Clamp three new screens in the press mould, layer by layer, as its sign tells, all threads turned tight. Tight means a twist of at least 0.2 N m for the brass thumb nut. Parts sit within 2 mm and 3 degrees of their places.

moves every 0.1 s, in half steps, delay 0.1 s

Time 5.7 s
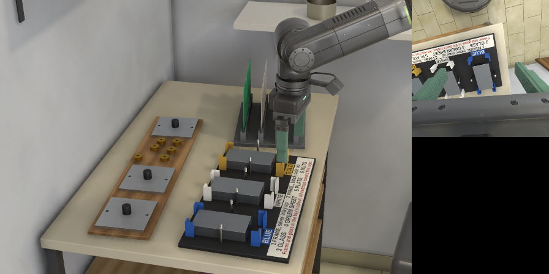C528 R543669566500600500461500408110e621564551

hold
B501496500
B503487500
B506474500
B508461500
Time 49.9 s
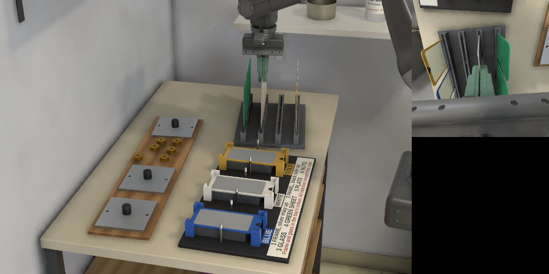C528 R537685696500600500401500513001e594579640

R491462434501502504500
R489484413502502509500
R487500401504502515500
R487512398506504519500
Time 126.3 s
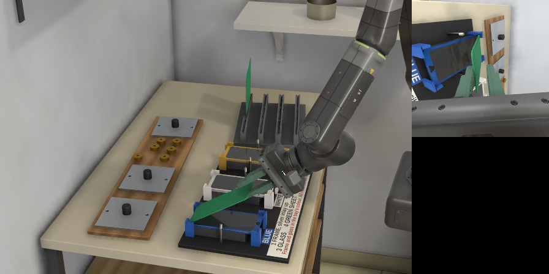C528 R518702578422559521443419515020e593579580

R501500502
R508516501
R516534497
R522548495
R525554495
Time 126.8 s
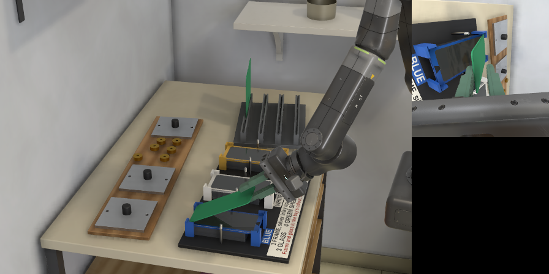C528 R520706577422559521443419515020e590581577

R523548496
R519538497
R517526499
R517518499
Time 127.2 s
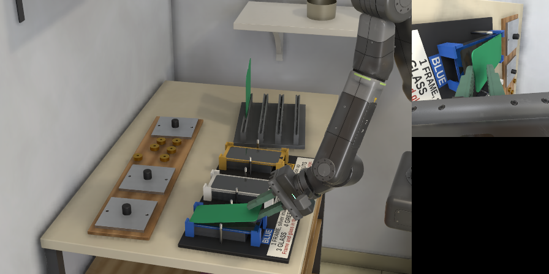C528 R524717576422559521443419515020e584589568

R516512497
R514508498
R514502498
R513498497
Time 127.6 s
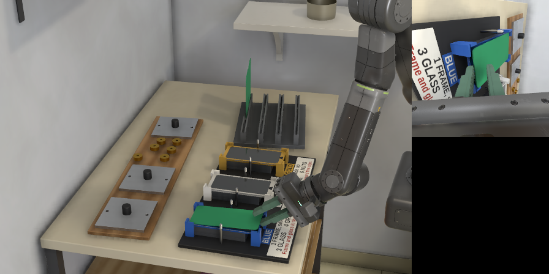C528 R527720575422559521443419515020e583592564

R507498499
hold
hold
hold
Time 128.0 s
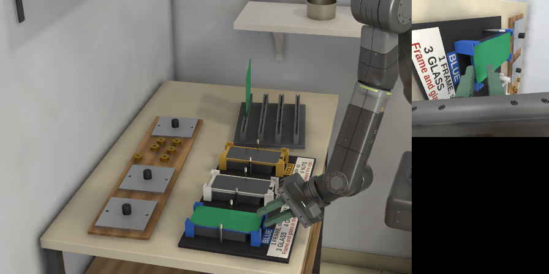C528 R529720575422559521443419515020e584591563

R503486500
R507472502500500500504
R509458511497498500500
R509450523495494497500
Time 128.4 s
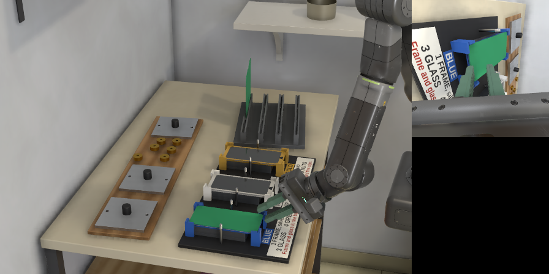C528 R530716575422559520443419515020e586589565

R506452545490486495500
R503462566486482493500
R502474580485478489500
R501480588488478486500
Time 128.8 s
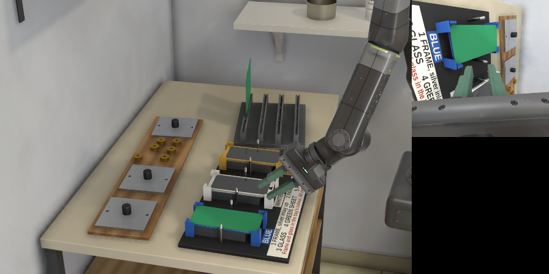C528 R530707586423563507438423515024e594578581

R501482591494480484500
R499482592499484480500
R499482592502490480500
R499482595504496481500
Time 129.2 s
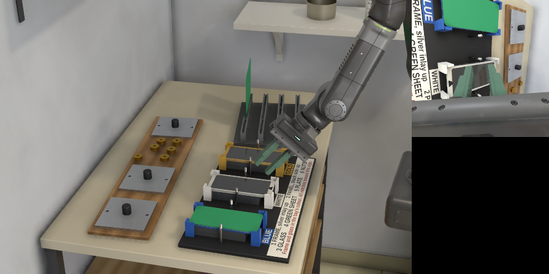C528 R530703606433574494426433509024e599572599

R499480598506506482500
R498480606507516481500
R498478609507518481500
R497478610506516479500
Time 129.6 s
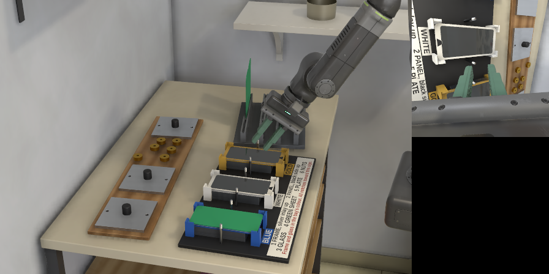C528 R530699627445583501417445512024e604570609

R495478612506512479500
R495480609506508479500
R495480606506504479500
R496480603504502481500
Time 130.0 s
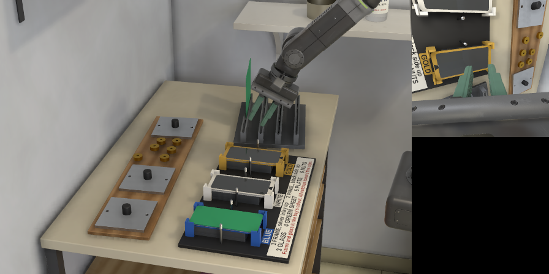C528 R530695651459591508411458517024e606569617

R494482602502500480500
R494482602499500480500
R497482602499498480500
R497482602497498481500
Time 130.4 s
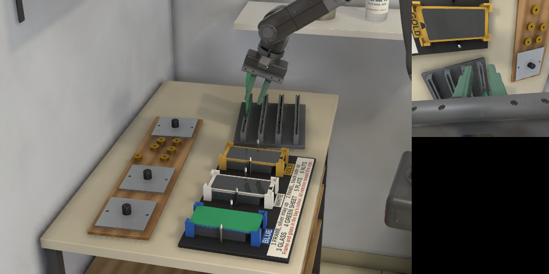C528 R529691674473596508405472517024e601572626

R497482599496498483500
R497482599496496483500
R499480601496496483500
R499482601496496483500
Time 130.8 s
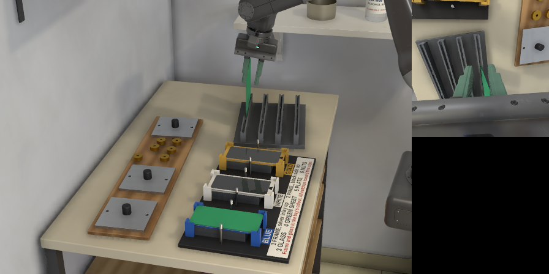C528 R528687696487599504402486515024e594578638

R499484595497496484500
R499484585497498487500
R500486562497498490500
R501492541499498493500
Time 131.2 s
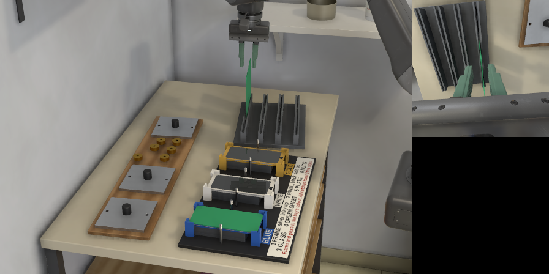C528 R528683717498600500401498514024e586588651

R501496520
hold
hold
hold
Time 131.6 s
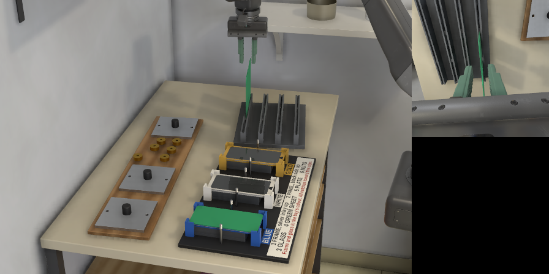C528 R528683721500600500401500513024e584591655

hold
R499498496
R499498493
hold
hold
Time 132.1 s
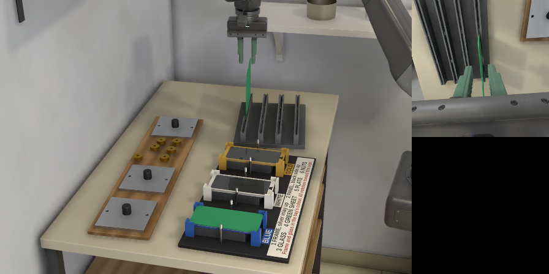C528 R528683720500600500401500513024e584591654

R502498499
hold
R502502499
R502518499
R502536499
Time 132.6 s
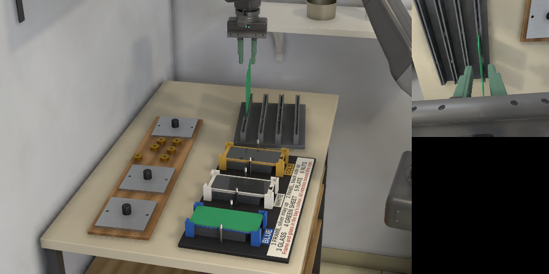C528 R528684720500600500401500513024e584591654

R503546497
R502546496
R500534497
R500520497
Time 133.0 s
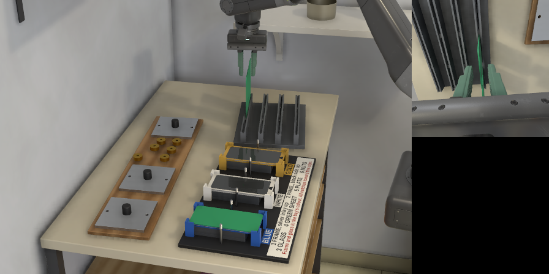C528 R528694720500600500401500513024e582593656

R502508499
hold
R502498499500500500476
hold
hold
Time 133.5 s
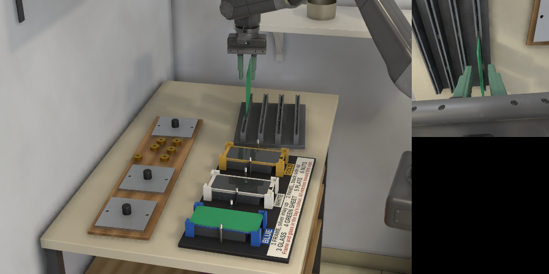C528 R528695720500600500401500513024e581595657

hold
hold
hold
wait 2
R502484499
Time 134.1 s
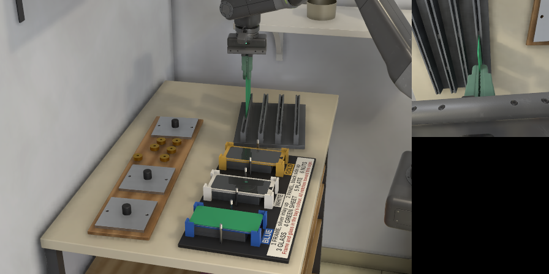C528 R528695720500600500401500513001e581595657

R500468497
R502444496
R502426490
R499424474
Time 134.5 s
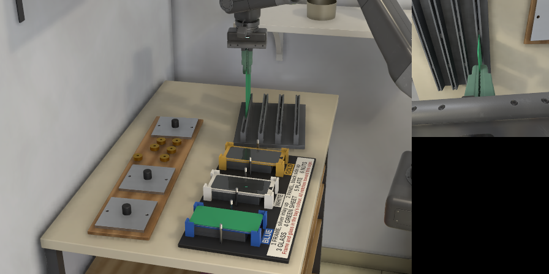C528 R528689720500600500401500513001e583592655

R495438454
R495464429501502504500
R495486410502502512500
R500502401504502517500
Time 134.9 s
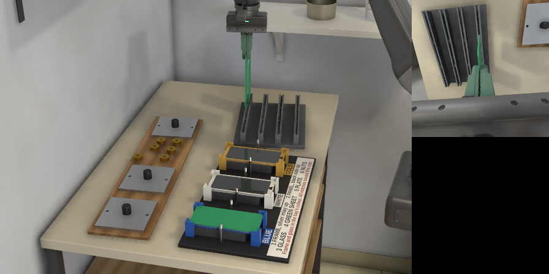C528 R527677711499600501401499513001e587585647

R503512398507504523500
R504518397506506526500
R506520398508504528500
R506522398508504528500
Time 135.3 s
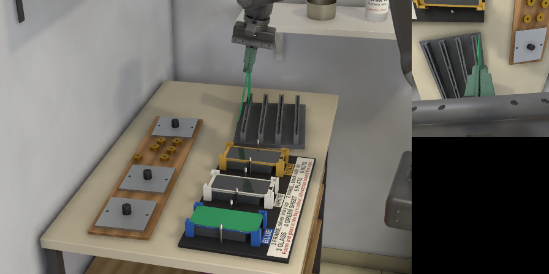C528 R527679689483598505403482516001e598575633

R506520398506504529500
R506520398505502530500
R506522398503500531500
R506522398500498531500
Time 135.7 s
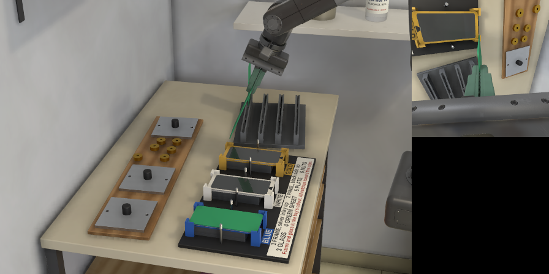C528 R527684667462592511410461517001e608569621

R506522398500496531500
R504522402500490531500
R503524401499484530500
R502522409502486527500
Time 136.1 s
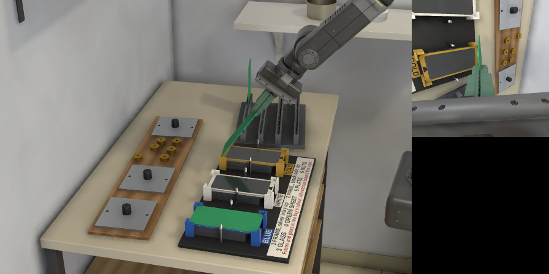C528 R529689645441580510421440513001e612567614

R500520413502490524500
R499516422501500523500
R499514430500512521500
R501512442501518517500
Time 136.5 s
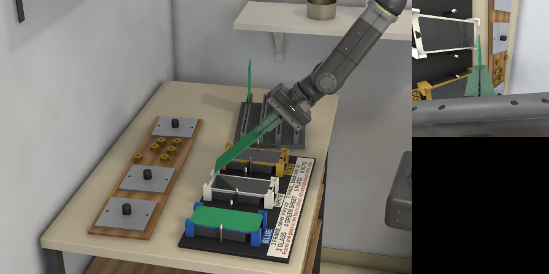C528 R529694626426567507433426508001e607569608

R501510452505520512500
R501506467504516507500
R502504480501510504500
R504502492501506502500
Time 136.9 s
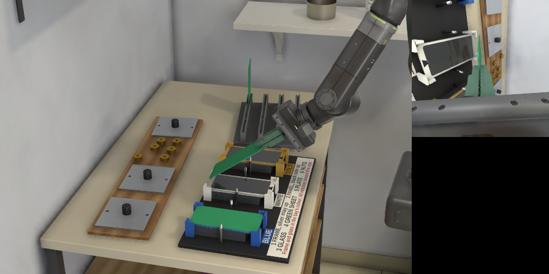C528 R529696615422559519442420514001e602571600

R502500499500502500500
hold
hold
hold
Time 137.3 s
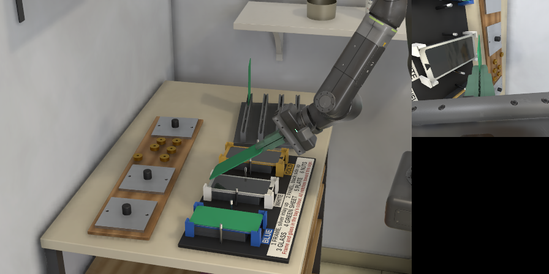C528 R529696614422559521443419515001e601571599

hold
hold
R503500503
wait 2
R501498502
hold
R498506501
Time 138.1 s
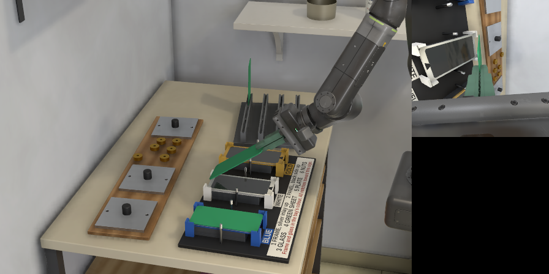C528 R529697615422559521443419516001e601571599

R496522501
R494528502
R496524501
R500514500500500500519
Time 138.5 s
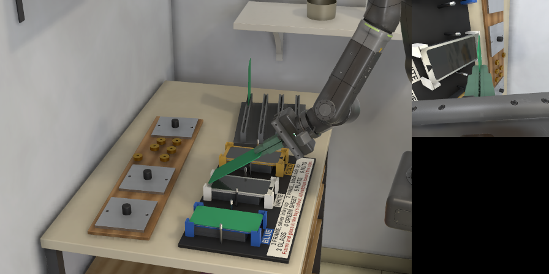C528 R528700615422559521443419515001e595574597

hold
hold
hold
R501500502
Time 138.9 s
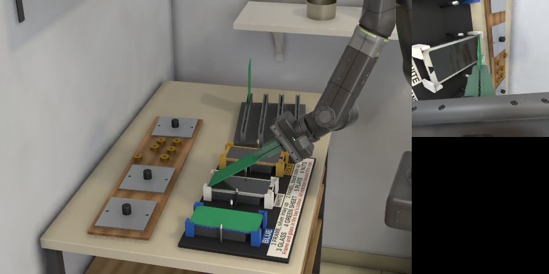C528 R528702615422559521443419515001e592576596

hold
R506508500
R513524497
R519542494
